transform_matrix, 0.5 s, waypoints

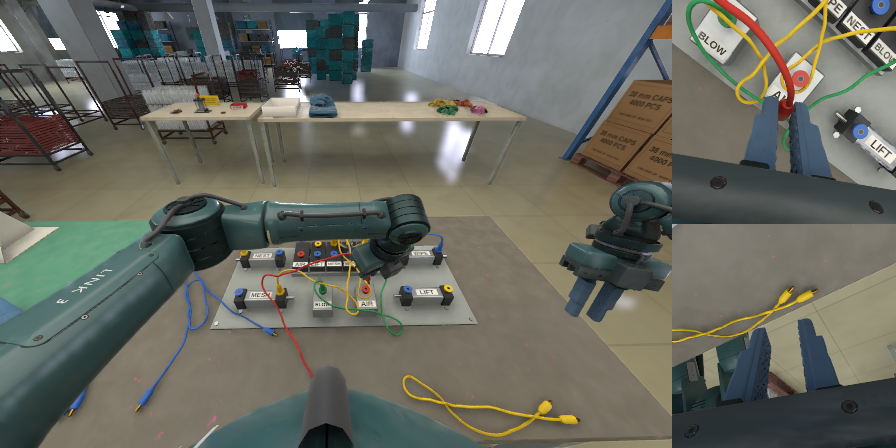R 322 -469 199, -33 11 -94, -30 -95 0, 24. L 439 -86 178, 28 14 -95, 44 -90 0, 11. Base. Head -2 39. Camera 115 -3 585, 78 -2 -63, -3 -100 0
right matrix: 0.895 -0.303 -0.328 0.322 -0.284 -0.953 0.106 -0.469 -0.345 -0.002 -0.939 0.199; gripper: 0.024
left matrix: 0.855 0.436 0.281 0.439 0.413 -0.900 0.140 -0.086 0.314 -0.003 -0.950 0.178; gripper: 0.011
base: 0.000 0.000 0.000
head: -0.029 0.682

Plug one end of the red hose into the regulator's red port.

right matrix: 0.895 -0.303 -0.328 0.322 -0.284 -0.953 0.106 -0.469 -0.344 -0.002 -0.939 0.199
left matrix: 0.781 0.101 0.617 0.453 0.078 -0.995 0.064 -0.128 0.620 -0.001 -0.784 0.145; gripper: 0.000
head: -0.028 0.682
